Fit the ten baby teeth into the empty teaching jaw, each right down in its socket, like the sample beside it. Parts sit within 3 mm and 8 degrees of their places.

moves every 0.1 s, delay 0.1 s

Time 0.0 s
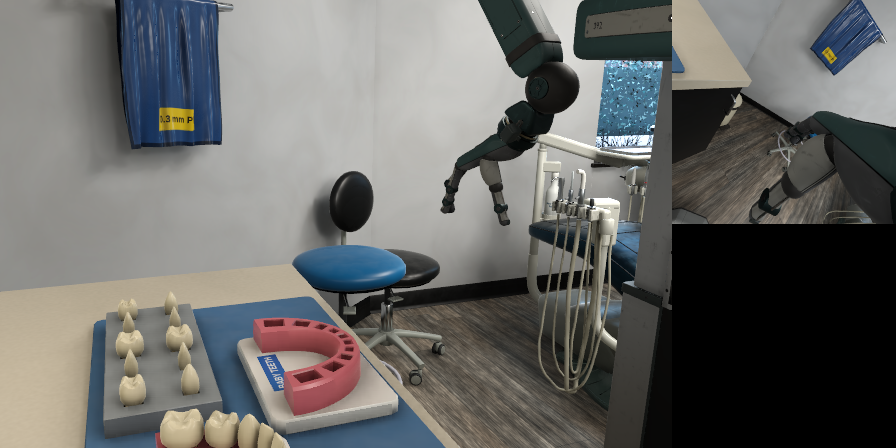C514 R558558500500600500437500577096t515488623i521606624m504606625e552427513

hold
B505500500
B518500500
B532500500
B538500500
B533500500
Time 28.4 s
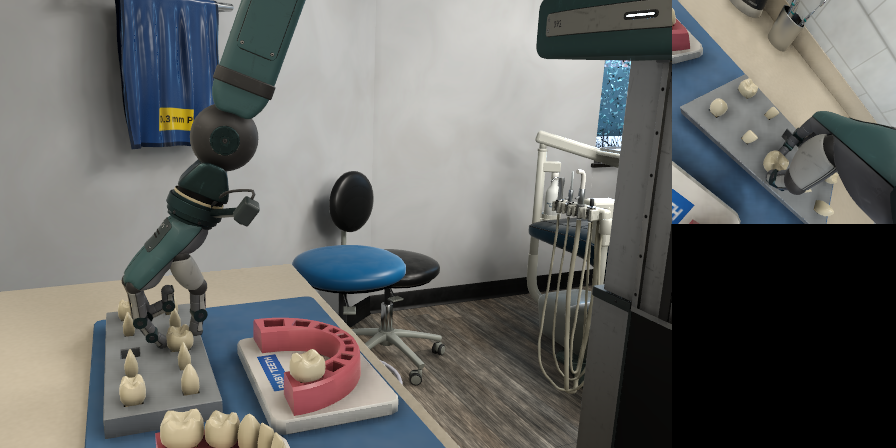C514 R452576418519597515408523468014t515527624i515567625m507544568e507440430

R500497500m500500497
R500492500
R501488500m500501497
R502484500501497500500
R504482500503493499500
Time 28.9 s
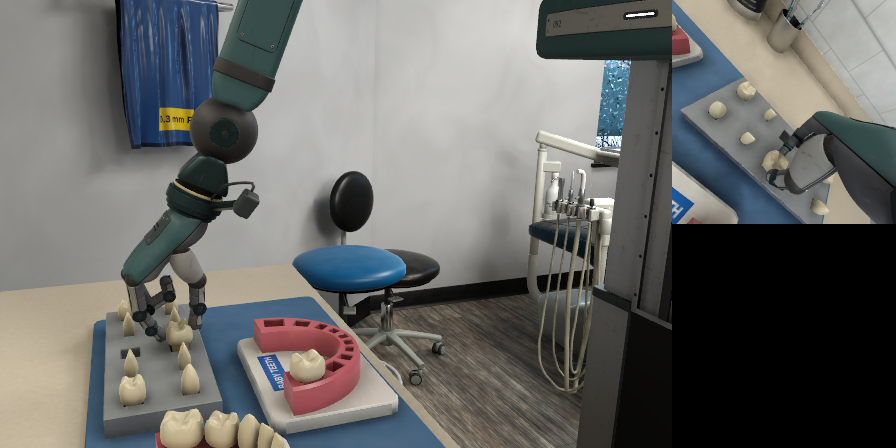C514 R452573418519597515408523468014t515527624i515567625m507544564e507437430

R507483499505488498500
R510487499506485498500t500511497i501489497
R513489499507483498500
R515490499507482498500
R515491498507482498500
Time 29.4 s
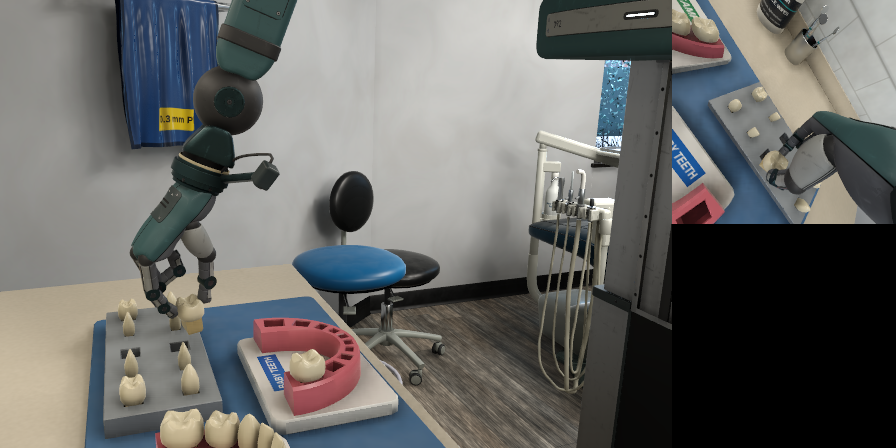C514 R456566419516595527417528452013t515528624i515566625m507545563e509429429

R516492499507482498500
R516493499507482497500
R516493499506482497500
R517493499506482498500
R517494499506482498500
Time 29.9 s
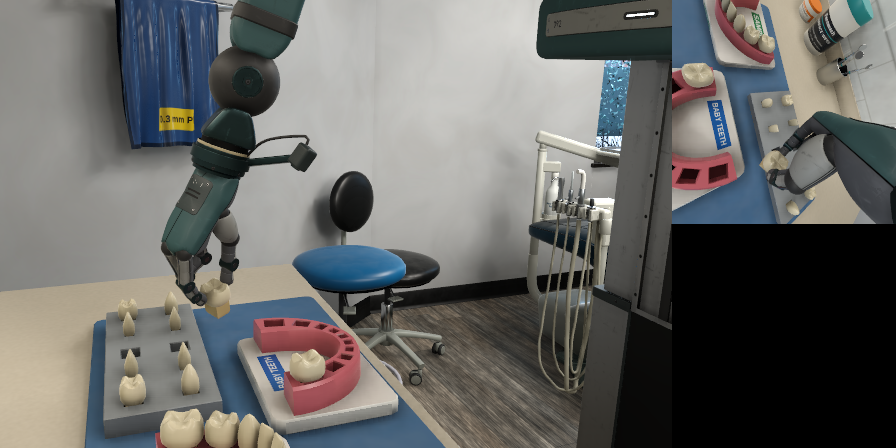C514 R464561419508590543438538432013t515528624i515566625m507545563e511423427

R517494499506482498500
R517495500505482498500
R516495500505482498500
R516496500505482497500
R516496500505482497500
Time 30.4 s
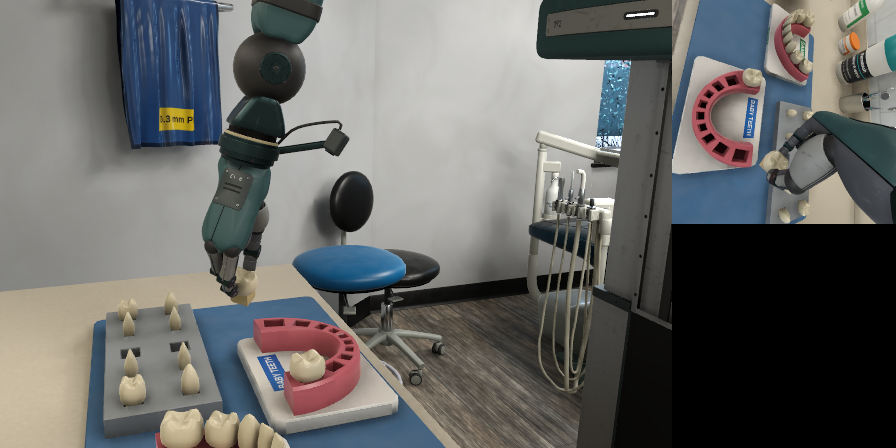C514 R472558419495585552464547420013t515528624i515567625m507545563e514418425

R516497500505482498500
R515498500505482498500
R515499500504482497500
R512500500504484498500
R509502500503486498500
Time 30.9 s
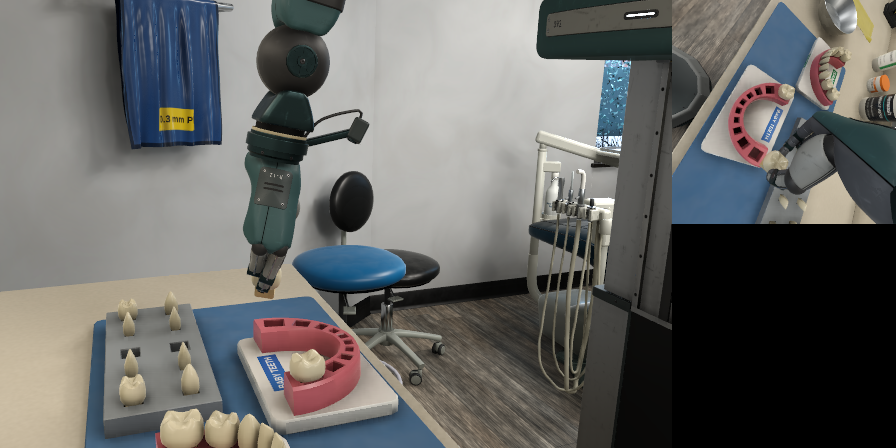C514 R479557419481581555493555417013t515528624i515567625m507545563e516415422

R506503501502490498500
R503503501502494499500
R501502500501497500500
R500501500500499500500
hold
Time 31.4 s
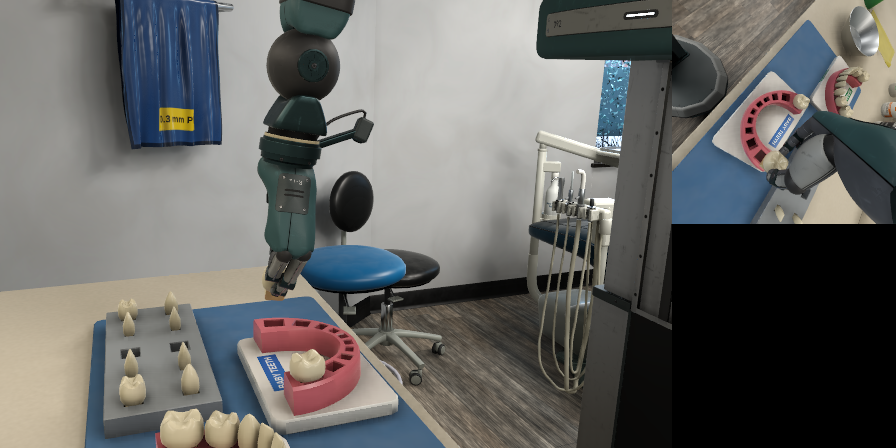C514 R482558419473580554508558419013t515528624i515567625m507545563e516415421

R500500500
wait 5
R500503500
R500506500500501500500
R500511500
R500515500
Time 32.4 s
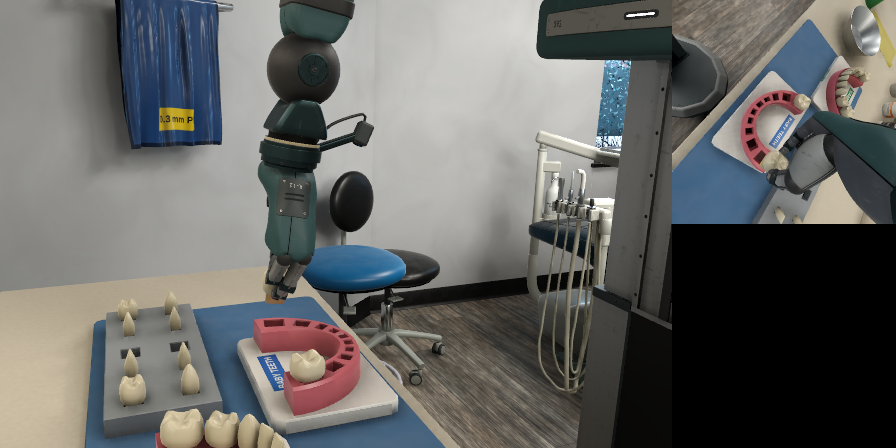C514 R482559419474580555507558419013t515528624i515567625m507545563e516416421

R500514500
R500512500
R499509501
R500508501
R500507501
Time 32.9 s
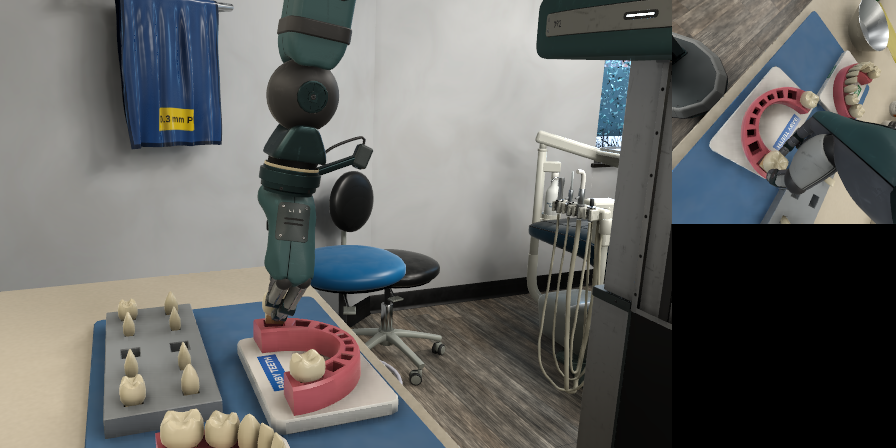C514 R482566419474580555507558419013t515528624i515567625m507545563e513422421

R500506501
hold
hold
hold
R499501502t501505499i501495499
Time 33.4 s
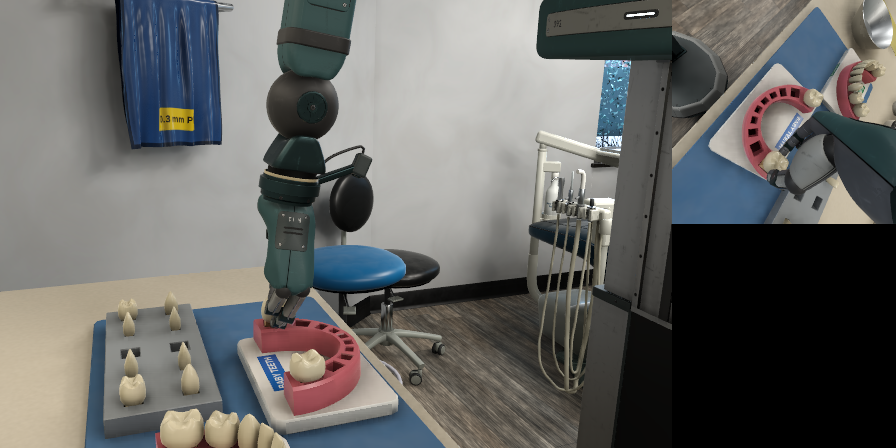C514 R481568419474580555507558419013t514527624i515566625m507545563e513424421

R499501504t500501500i500499500
R498500505t500498500i500502500
R498500506t500497500i500502500
R498498506i500501500
R499496504i500501500m500500501
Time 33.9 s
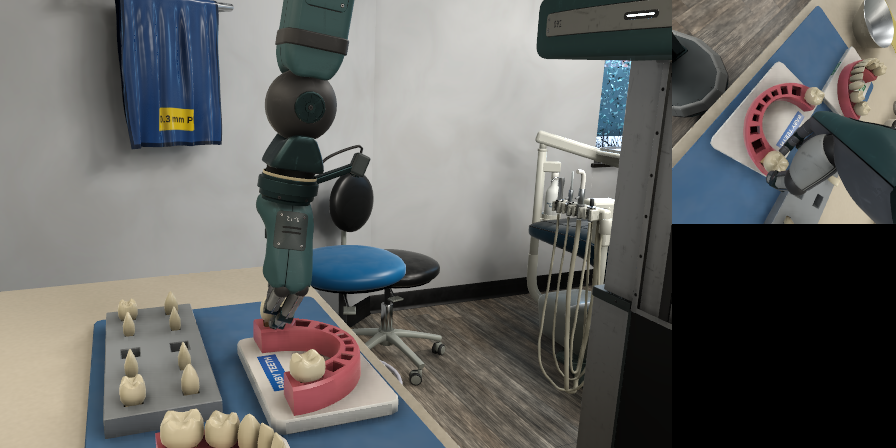C514 R481568421474579555507558419017t514525624i515569625m507545563e512424422

R499490501500501500500m500499505
R498485499500502500500
R495485496498507501500
R492489492497513501500t501499500m500500502
R488493489496516501500m500500502
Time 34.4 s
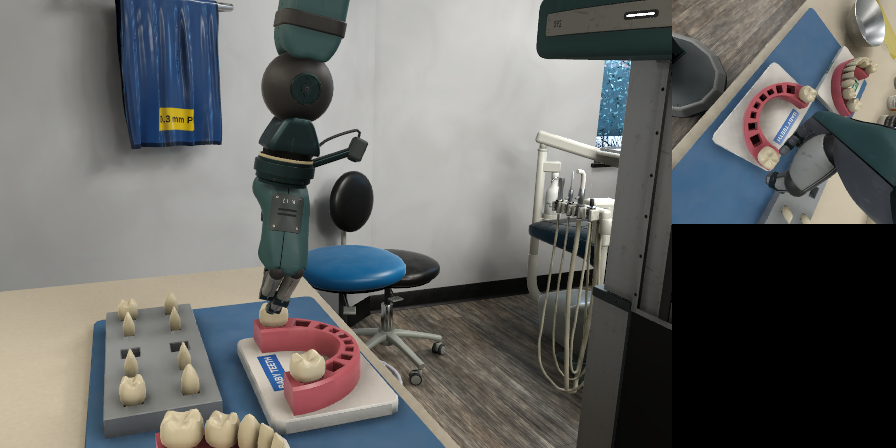C514 R480563421476580555503557418018t514524624i515570625m507544567e514420423

R485495486496517500500
R484497485496518501500m500500502
R483498484495519501500m500500502
R483499484495518501500m499500502
R483499483495518501500m499500502
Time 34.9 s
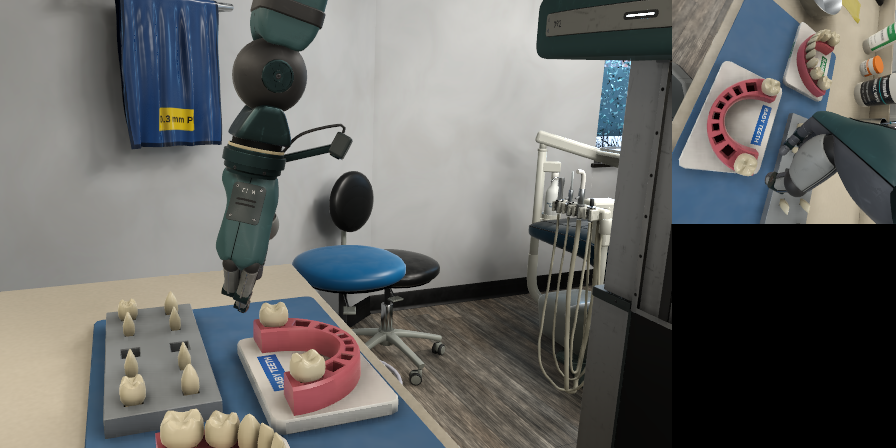C514 R473561414492584554476551417019t515523624i515570625m507544570e514420421

R483500483495518501500m500500502
R482501483495518501500m500500502
R482502484495517501500m500500502
R482502484495517501500m500500502
R483502483494518500500
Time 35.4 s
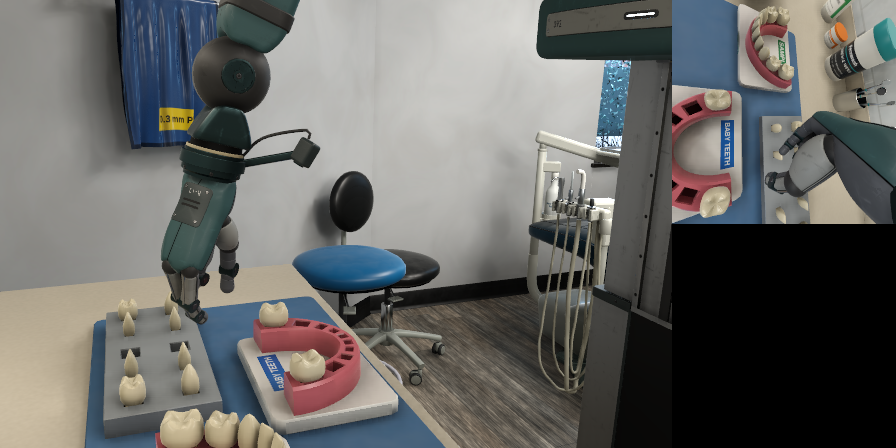C514 R464561405508588546450544425019t515523624i515570625m506543573e513425419

R483503483494518500500
R483504484494518501500
R483504485494517501500
R484504485494517501500
R485505485494517500500
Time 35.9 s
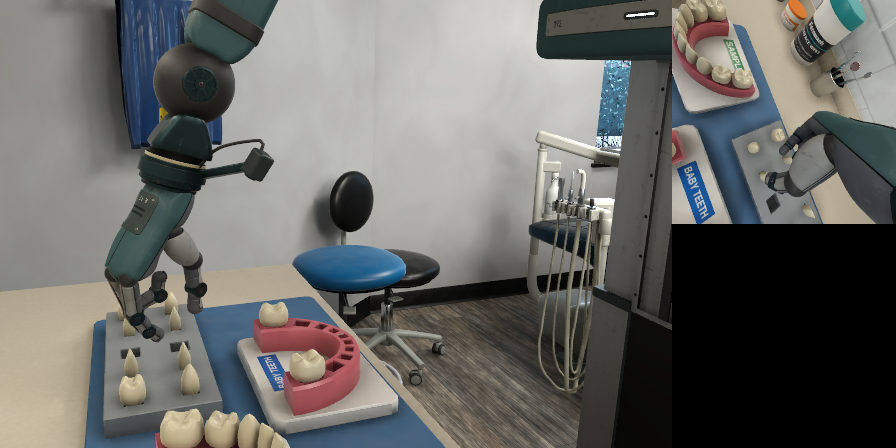C514 R456563397520592533428536440019t515523624i515570625m506543574e512431417

R485506486494518500500
R486506488494517500500
R488506490494515501500
R491506492495513501500
R495506496496510501500
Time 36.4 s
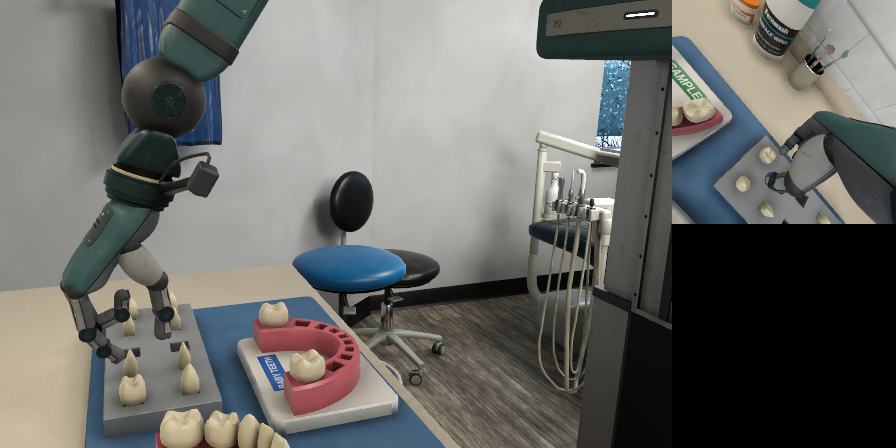C514 R449566389527595515413531461019t515523624i515570625m506543574e511439416

R497504498497506500500
R499502499499503500500
R500501500
hold
hold
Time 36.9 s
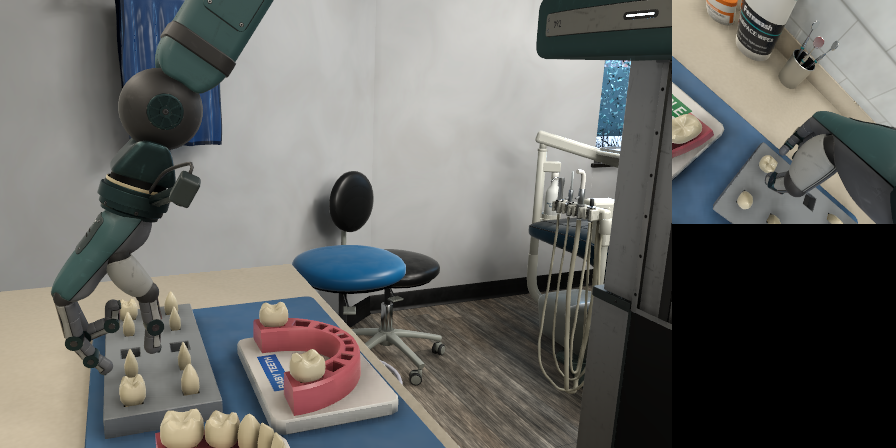C514 R447568388528596508410530469019t515523624i515570625m506543574e511442415

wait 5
R500504500
R500509500
R500514500
R499515500
R500514500
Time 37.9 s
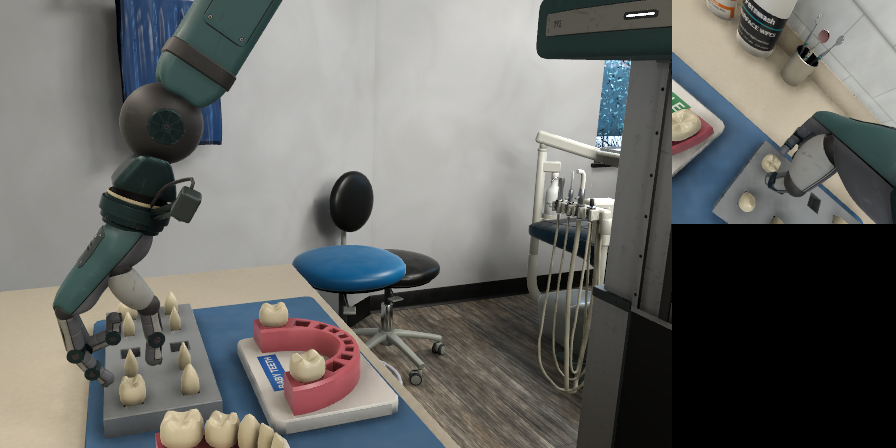C514 R447572388528595509410530469019t515523624i515570625m506543574e510445415

R500510500
R500506500
R500503500
hold
hold
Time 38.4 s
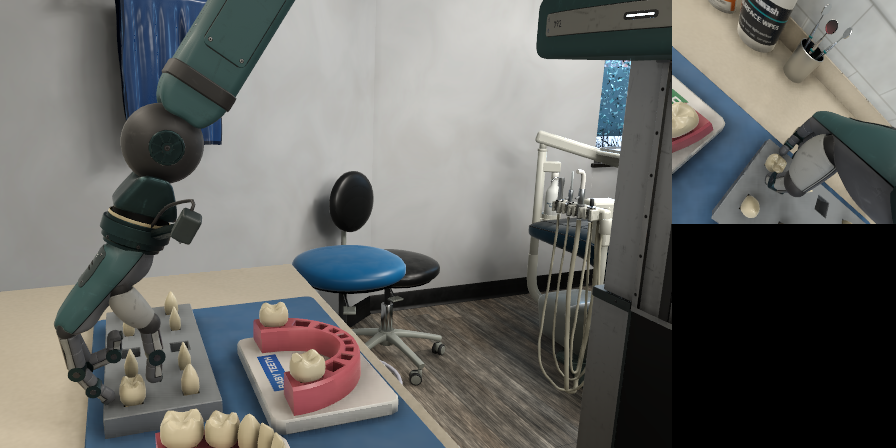C514 R447576388528596508410529469018t515523624i515570625m506543574e510449415

Rt500504500i500495500
hold
Rt500504500i500494500
R500500501t500503500i501494500
Rt500503500i501494500
Rt500501500i500497499
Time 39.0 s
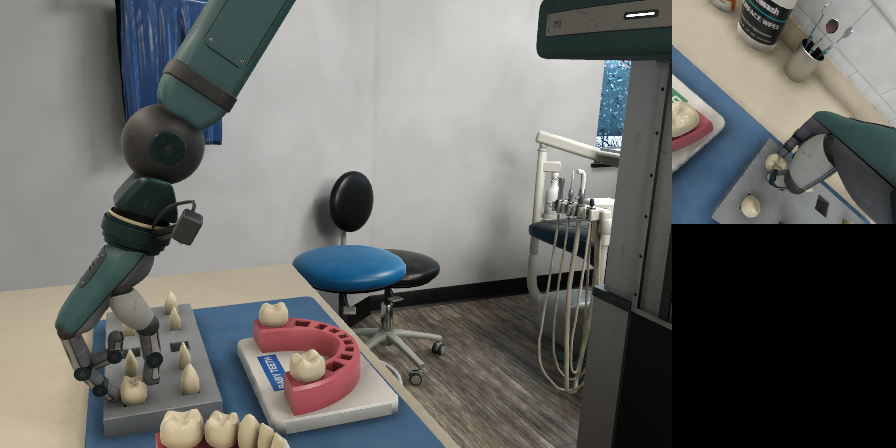C514 R447576388528596509410530469012t515527624i515564626m506543574e510449415

Rt501505499i501494498m500500498
Rt501509497i502490496m500500497
Rt501510497m500500497
Rt500510497i501489497m500500497
Rt500510498m500500497
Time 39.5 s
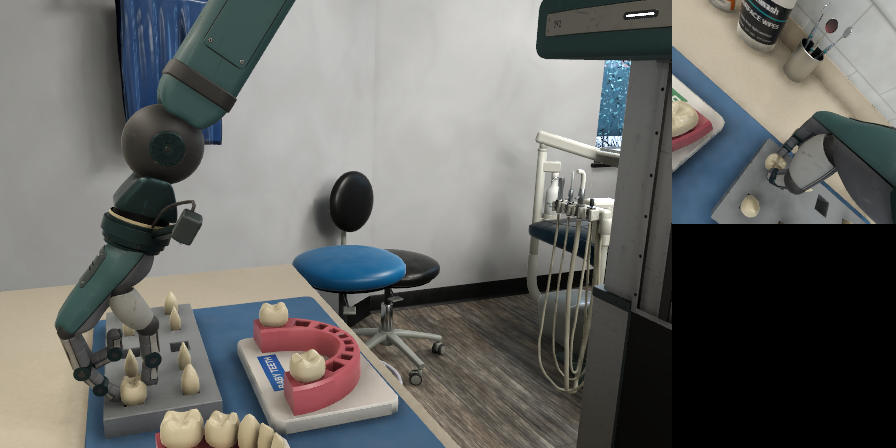C514 R447576388528596509410529469010t516529624i516563625m506543571e510449416

R501501500m500500497
R501500500m500500497
R501499500
R500497500m500500497
R500493500
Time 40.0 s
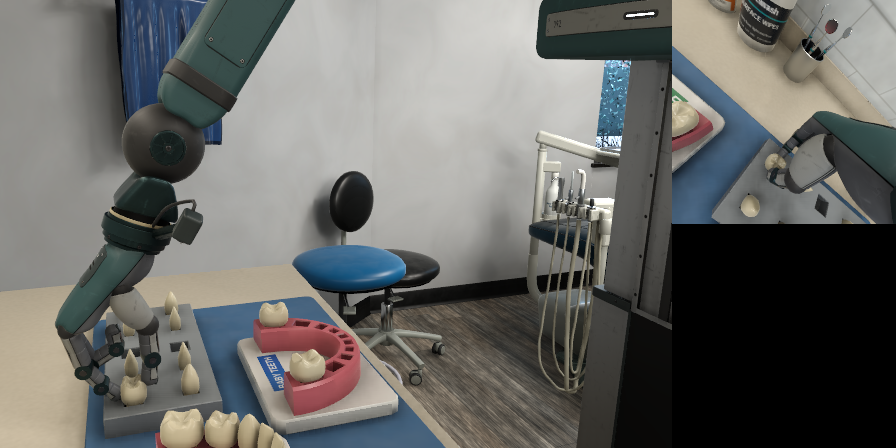C514 R447576388528596508410529469009t515529624i515563625m507544567e510449415

R501487500m500500497
R503479501499502500500
R506473502498505499500
R513471504497510498500m500501499
R521474507495515498500
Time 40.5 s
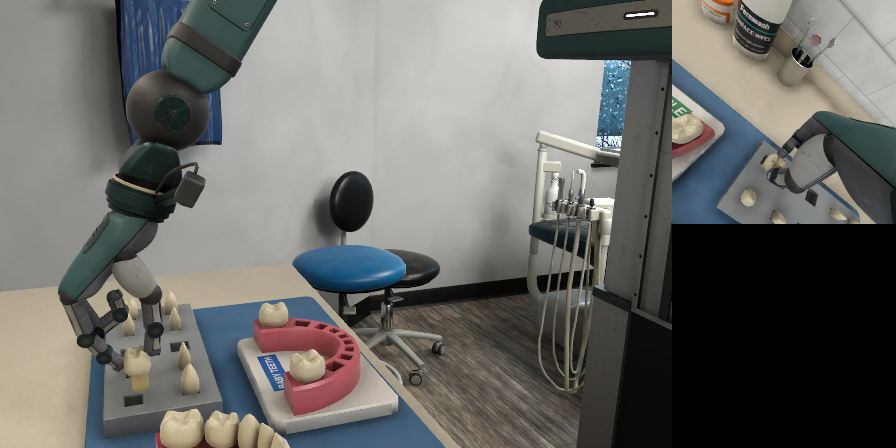C514 R449566388529596505408529473009t515529624i515562625m507544563e511441416

R527479509494517498500
R530484509494517497500
R531488509494517497500
R532490509494517497500
R533492509494517497500
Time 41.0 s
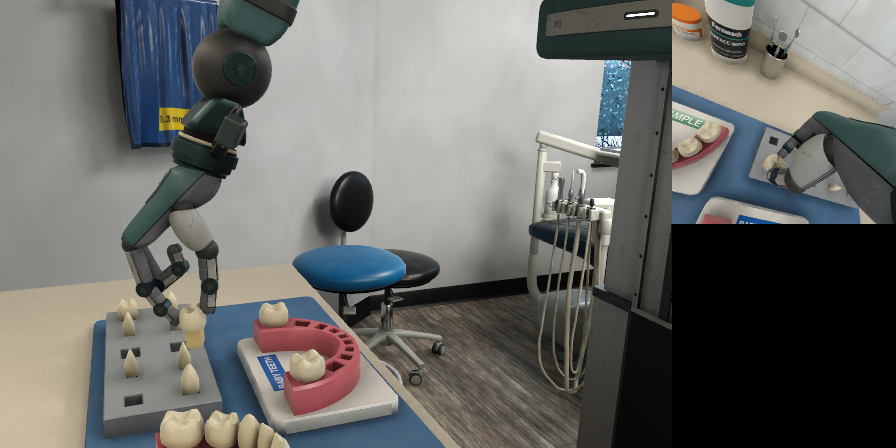C514 R463557392531594486405531498010t515529624i515562625m507545563e514423417

R533494509494517497500
R533496509494517497500
R533497509494517497500
R533498509494517497500
R532500509494517497500
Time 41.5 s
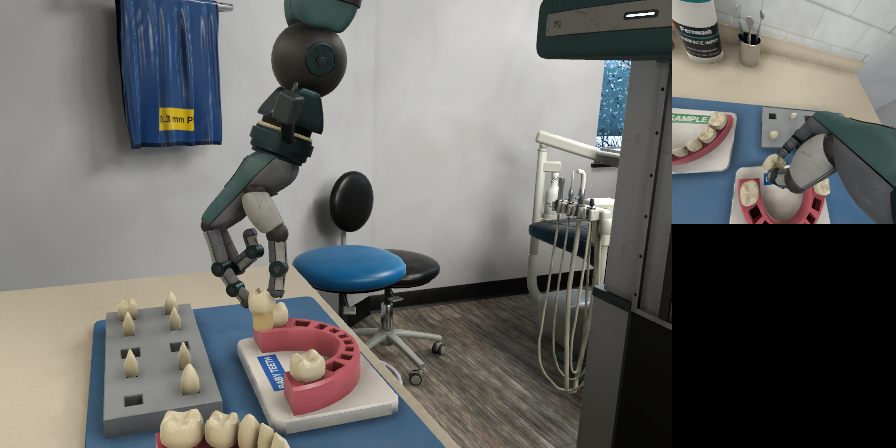C514 R480554396528590467410536524010t515529624i515562625m507545563e518414418

R531502509494517497500
R529504508494517497500
R524505507495515497500
R519506505496513497500
R512507503497509498500
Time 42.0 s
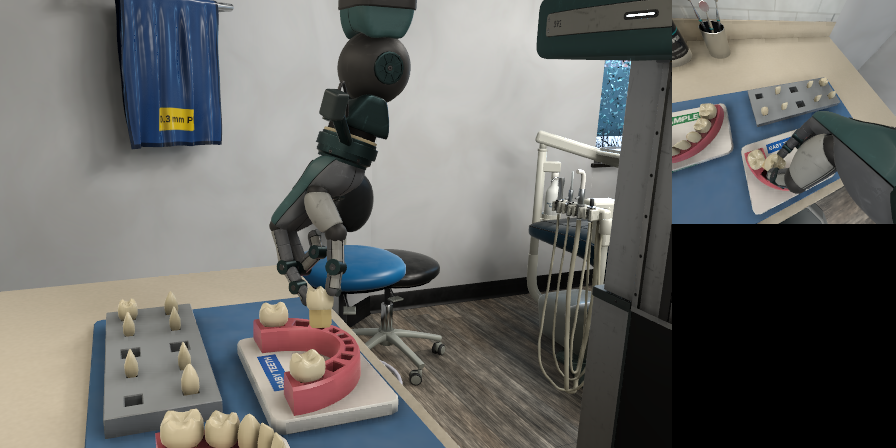C514 R494556399520585451422543545010t515529624i515562625m507545563e519412418

R507506502498505499500
R503504501
R501502500500501500500
hold
hold
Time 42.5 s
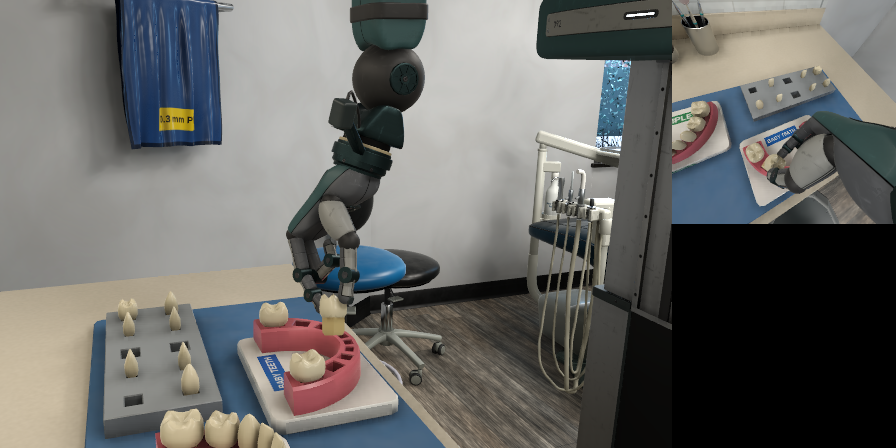C514 R497558399517584448426546549010t515529624i515562625m507545563e518414417

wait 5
R499503500501500498500
R498507500502500496500
R498512501502500496500
R499515501
R500514500
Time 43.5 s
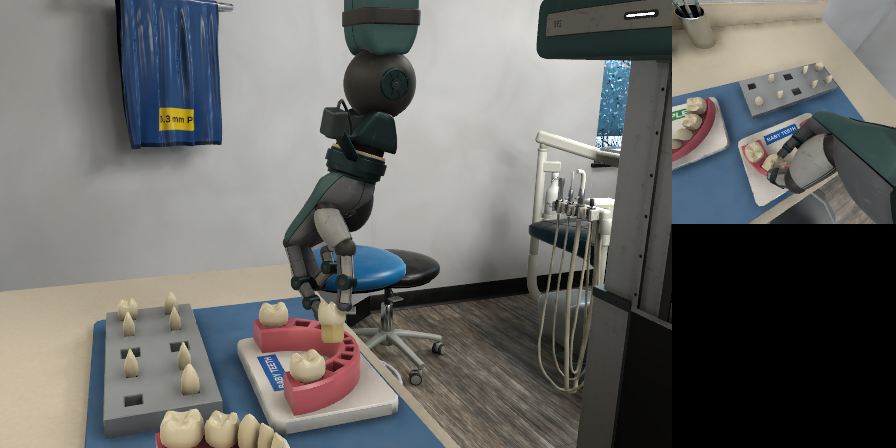C514 R497561400520584449428548550010t515529624i515562625m507545563e517416417

R500512500t502510497
R500510500
R500508499
R500507499
R500505499
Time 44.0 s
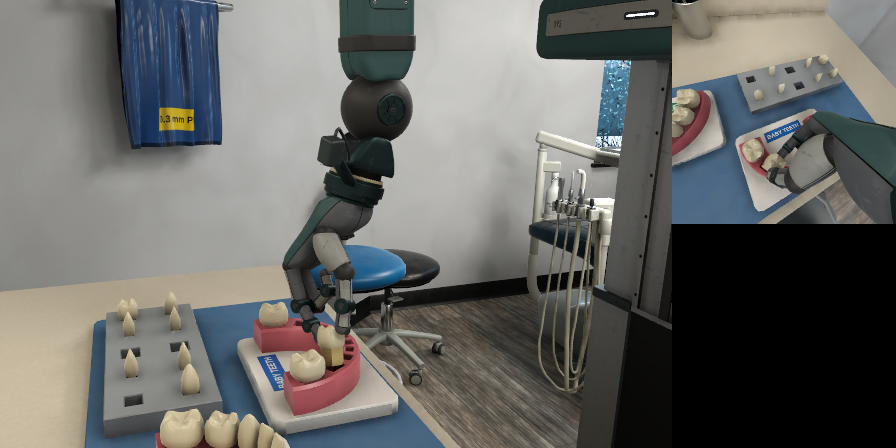C514 R497567399521584449428548550009t516529624i515562625m507545563e515422416

R500503500
R500501500
Rt500509498
hold
R500501500500500500500t500507498i501493498
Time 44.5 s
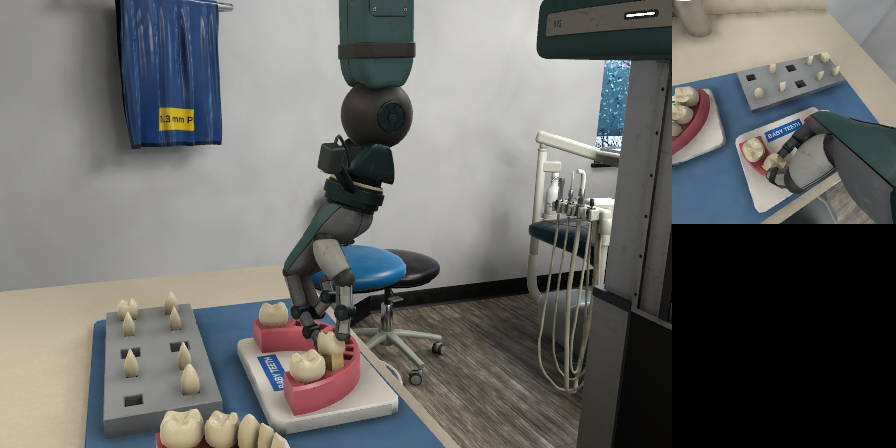C514 R497568399521584449428548550010t517529624i515562625m507545563e515423416

R501501498t500503499i500498499
R501501497t500499500i500501500
R501500495t500499500i500502500
R501500495t500499500
R500498496
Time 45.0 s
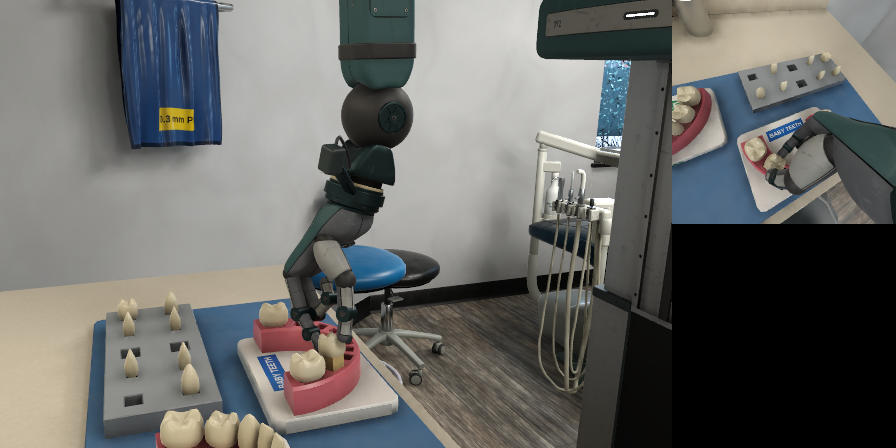C514 R497568398521584449428548550012t516527624i515564625m507545563e515423415

R500496498500500500500t500501500i500502500m500498503
R499490500t499501500m500499507
R497485501500498501500m500499507
R489486506502493502500t499500500m500500503
R480490512505488502500m500500502
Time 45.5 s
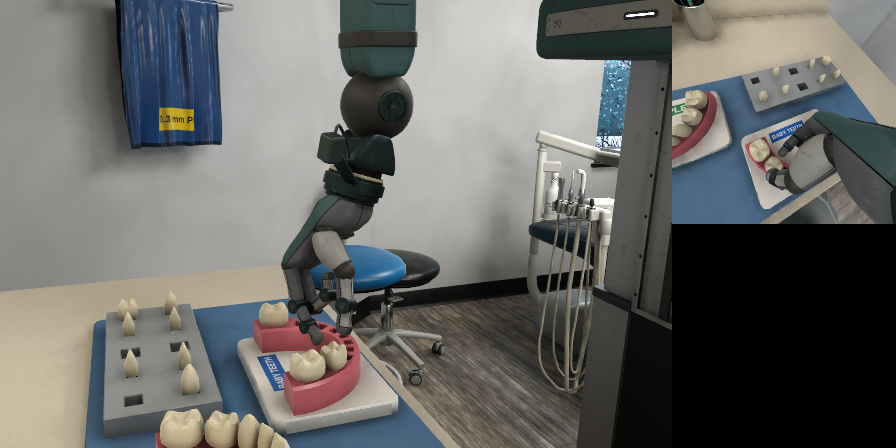C514 R496564397521584449427548549012t516528624i515566625m507543569e516420415

R470494517506485503500m499500502
R464496521507484503500
R462497523507484503500m500500502
R461498524507483503500m500500502
R459500525507483504500m500500502
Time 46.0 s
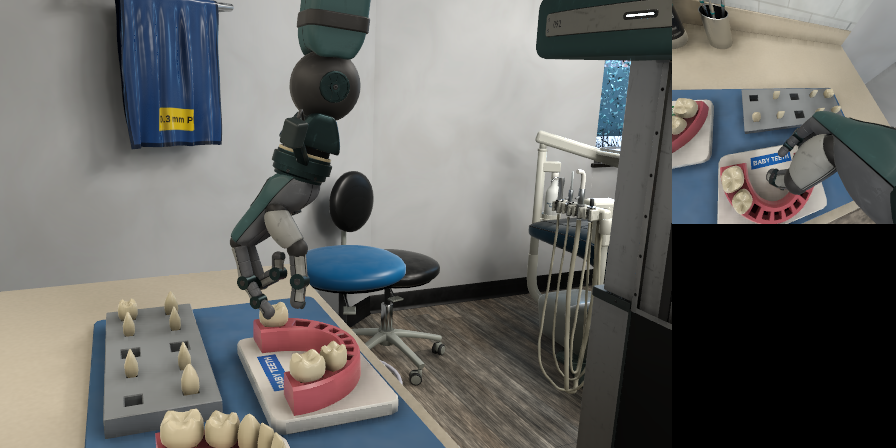C514 R482561406528589465415540533012t515528624i515566625m506543572e514418424

R458501526507483503500m500501502
R457501526507483503500
R458502526507483503500
R458503526507483503500
R459504526508483503500
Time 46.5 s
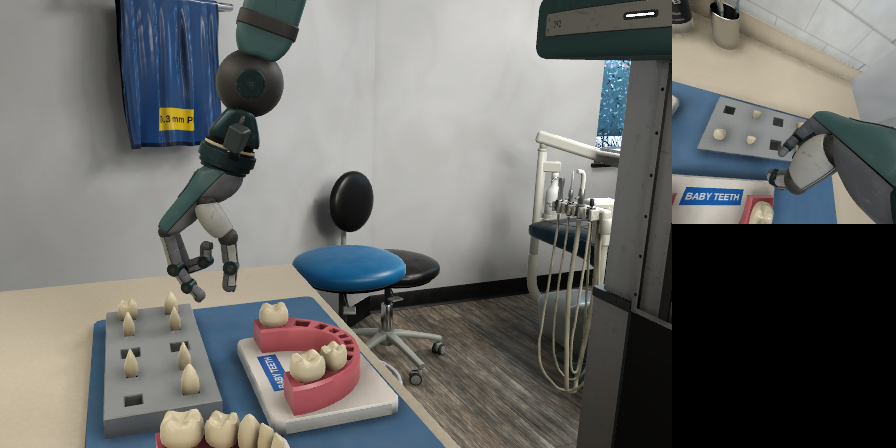C514 R460562420531594486406532511012t515528624i515566625m506543574e510424433

R459504526507483502500
R460504525507484502500
R462505523507483502500
R465506522507483503500
R471507518507485502500
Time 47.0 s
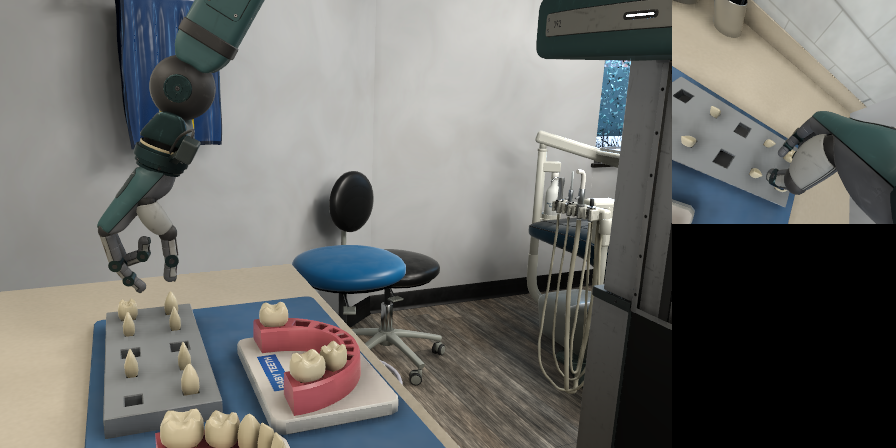C514 R440564433529595508406530486012t515528624i515566625m506543574e506436440

R478507514505487502500
R486506509504491502500
R492505505502494501500
hold
hold
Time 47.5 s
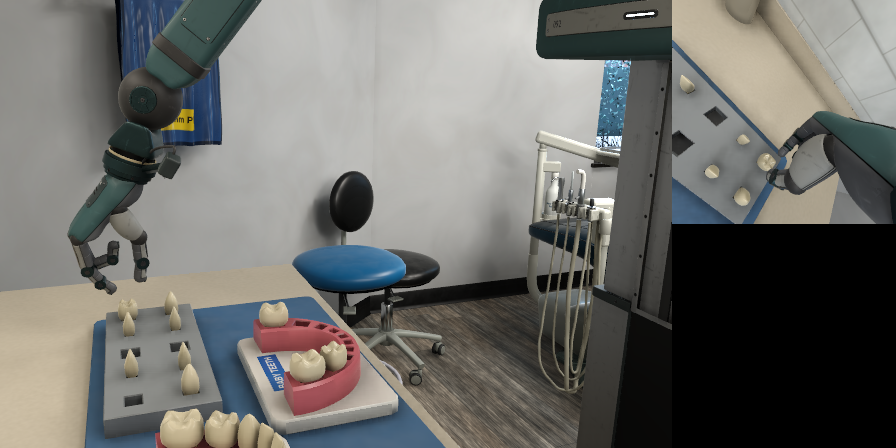C514 R429567440524595522409530470012t515528624i515566625m506543574e505447443

hold
hold
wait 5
R500505500t500496500i500504500
R500510500
R500515500500500500500
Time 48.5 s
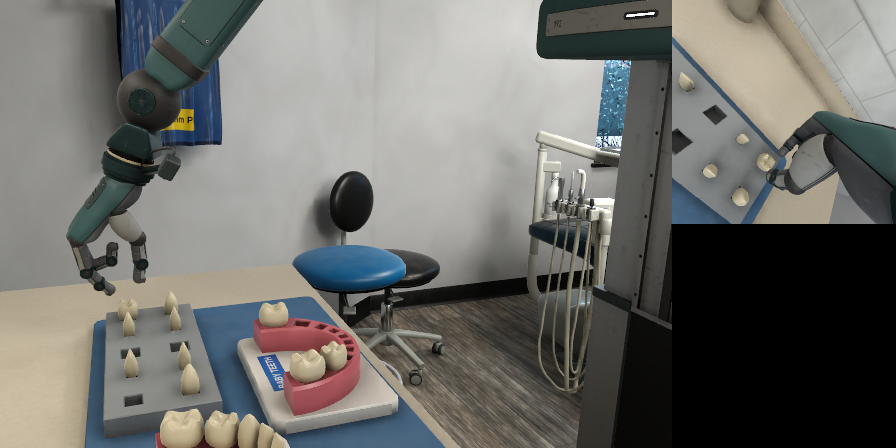C514 R429568440523595522410530469014t515527624i515567625m506543574e505448443

R500515500
R501514500
R500510500
R500506500
R499503500
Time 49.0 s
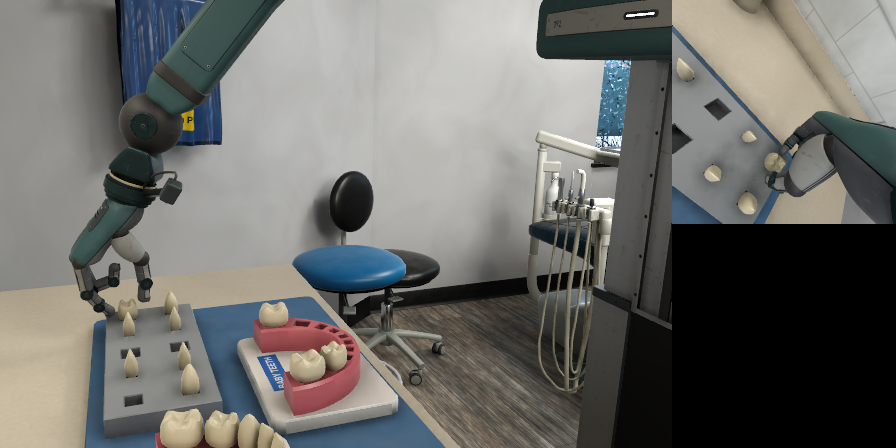C514 R429575440524595522410530469018t515524624i515570625m506544574e505455443

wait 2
R501501500
hold
Rt500504500i500497500
hold
Ri500496500
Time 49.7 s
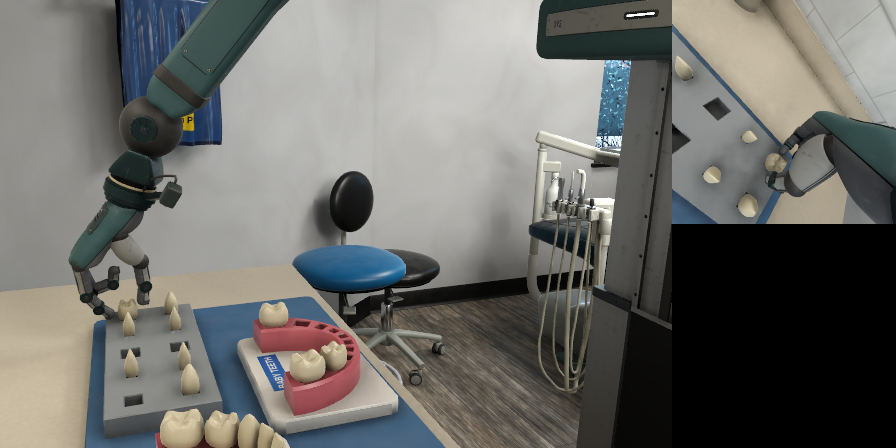C514 R429576440523595522409529469017t515525624i515569625m506544574e505456443

Rt500503500i500496500
Ri500496500
Rt500498500i499500500
Rt500502499i500497499m500500499
Rt500507498i501493498m500500497
Rt501510498i502491497
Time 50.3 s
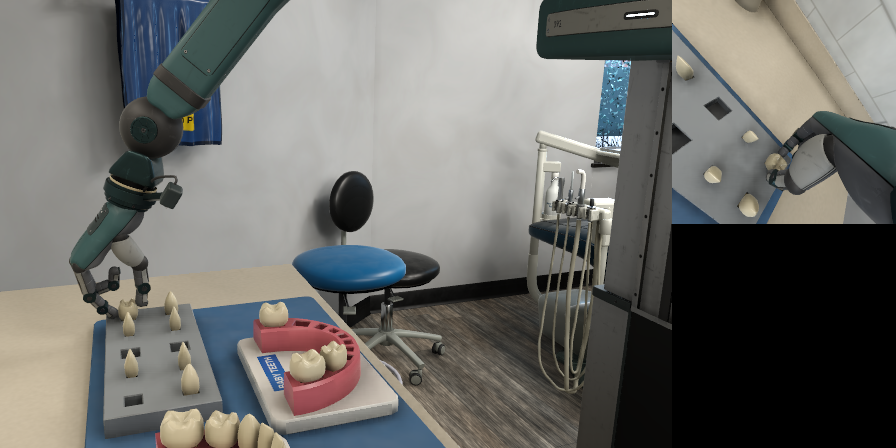C514 R429576440523595522410530469012t515527624i515565625m506544574e505456443

Ri501492498m500500497
Ri501492498m500500497
R500501500m500500497
Rm500500497
R500499500m500500497
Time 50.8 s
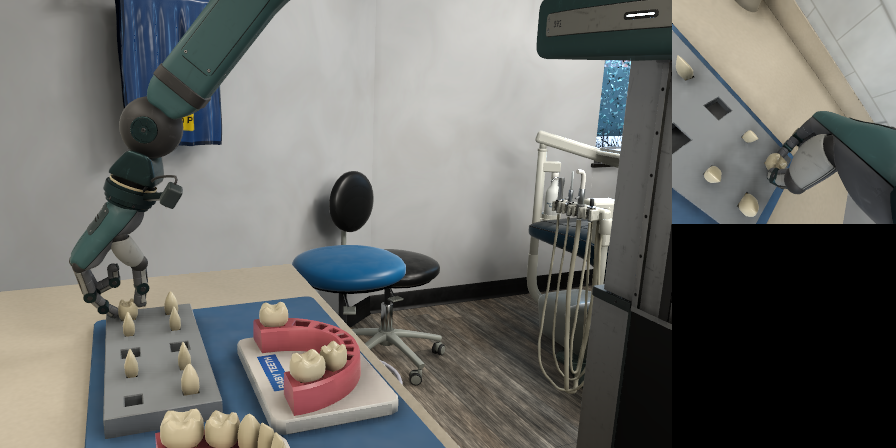C514 R429576440523595522410529469010t515529624i516563625m507544569e505456443

R500497501
R500493501t501509498i501491498m500500497
R501488500
R504482498501497500500
R509478497502494500500m500501498
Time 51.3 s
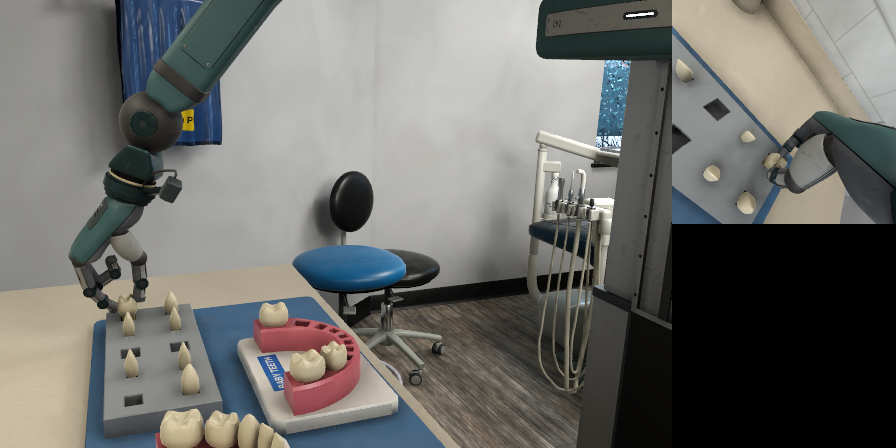C514 R429573440523595522410529469009t516530624i515564625m507544565e505453443

R519478493504489501500
R528481490505485501500
R535485487505483501500
R537487486505483501500
R539489486505483501500
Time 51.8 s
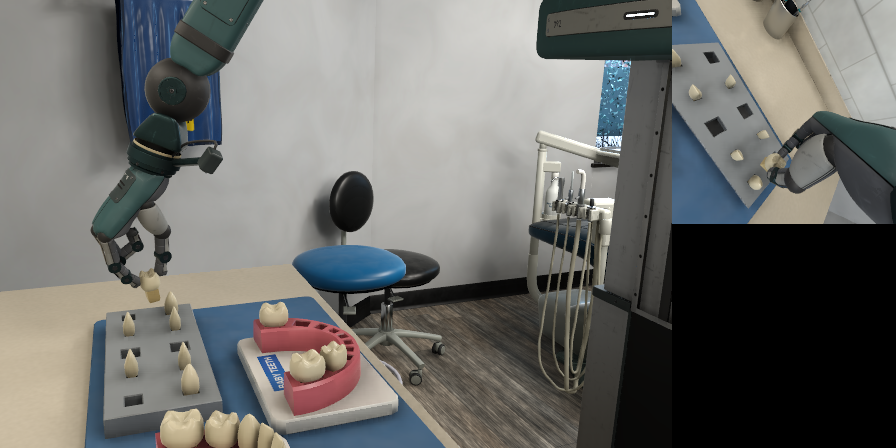C514 R440564437516593532417530453009t516530624i515563625m507545563e506435440

R540490486505483501500
R541492485505483500500
R541493485505483501500
R542494485505483501500
R542494486505483501500
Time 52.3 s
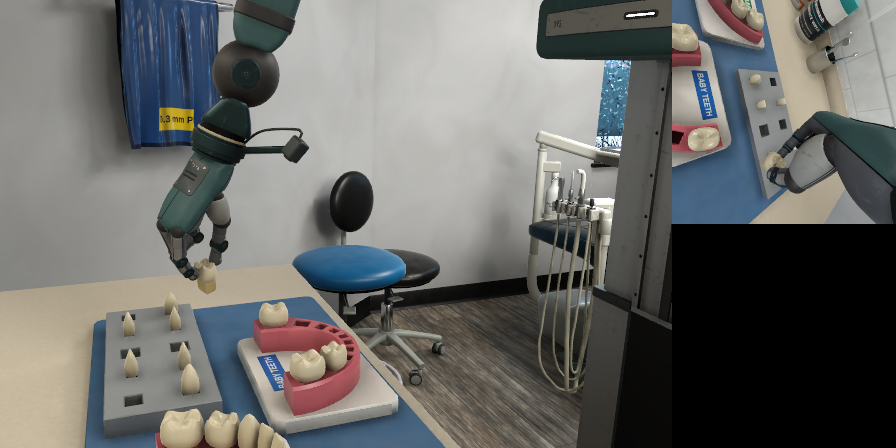C514 R460559430501590544434533433009t516530624i515563625m507545563e511420434

R541495486505483501500
R540497486505483501500
R538498487505483502500
R537500487504483502500
R531501489504485502500
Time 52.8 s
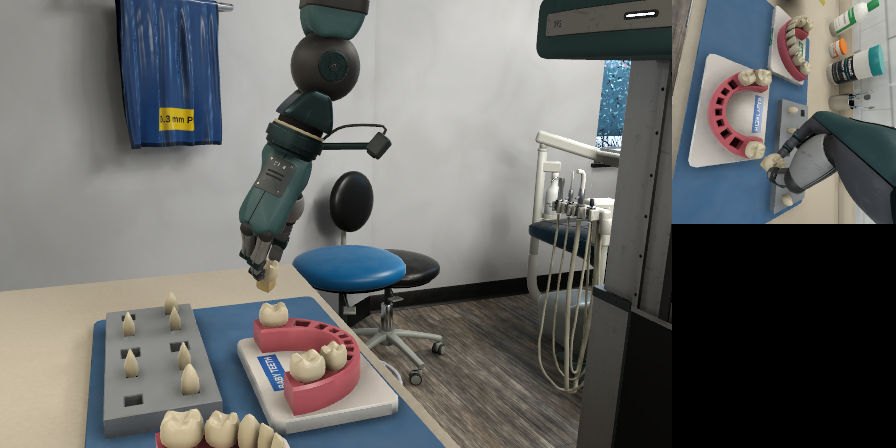C514 R480556423484586549456538419009t516530624i515563625m507545563e516413426

R523503492504487501500
R514504495503491501500
R508504497502494500500
hold
hold
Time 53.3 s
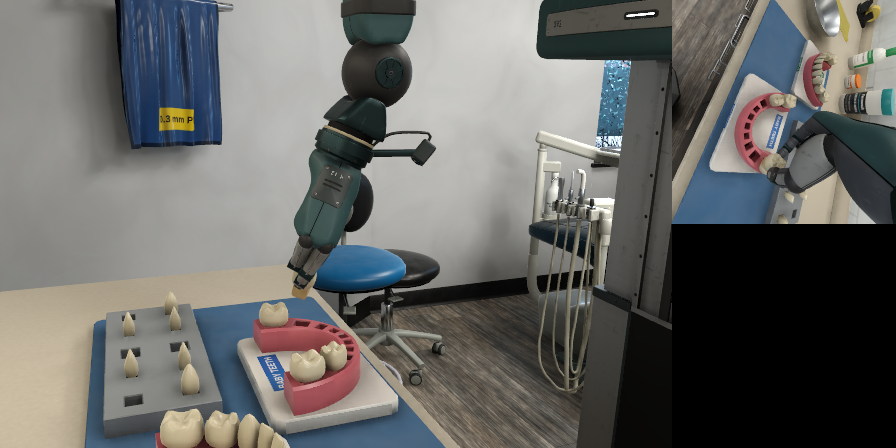C514 R490557419471582549472542414009t516530624i515563625m507545563e517413421

R500500500
hold
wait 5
R500504500500499501500
R501508500
R501512500
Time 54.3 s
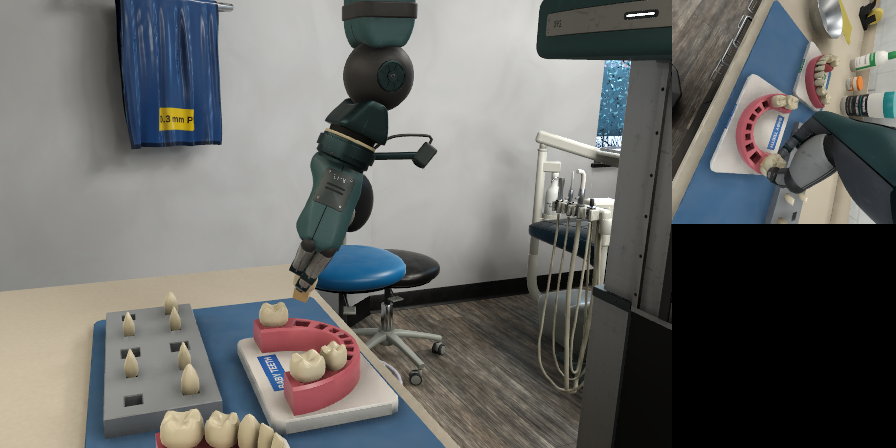C514 R490558419471582549473542413009t516530624i515563625m507545563e517413421

R500514500500499500500
R500514500
R500512500
R500510501500500500500
R499509501
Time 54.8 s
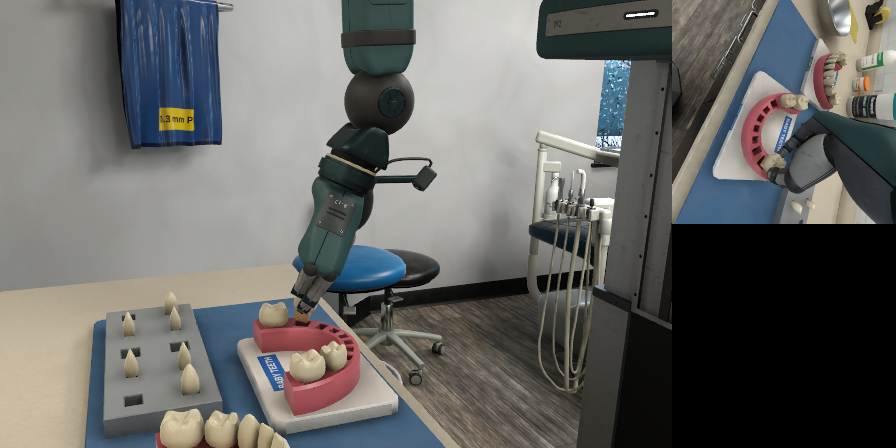C514 R490565419470582549474542413009t516530624i515563625m507545563e514420420

R500507501
R500505501
R500503500
R500501500
hold
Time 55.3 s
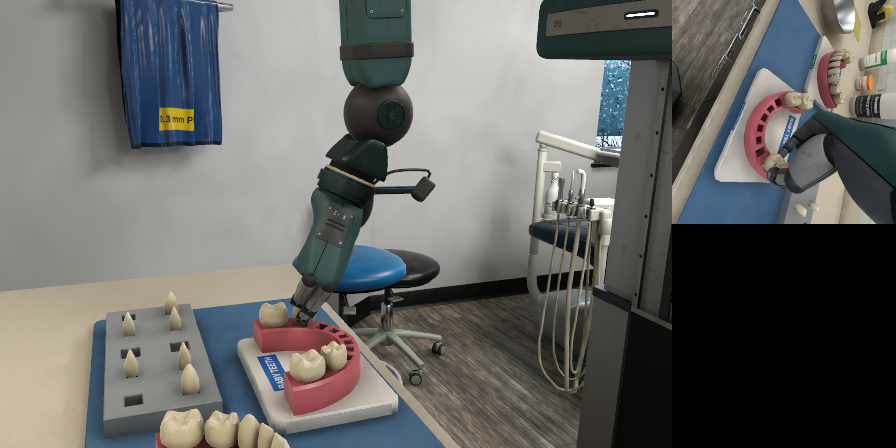C514 R490568419470582549474542413009t515530624i515563625m507545563e513423420

hold
R499501502t500507498i501493498
R498501503t500502500i500498500
R498501504500500500500t500499500i500501500
R497500505t500498500i500502500
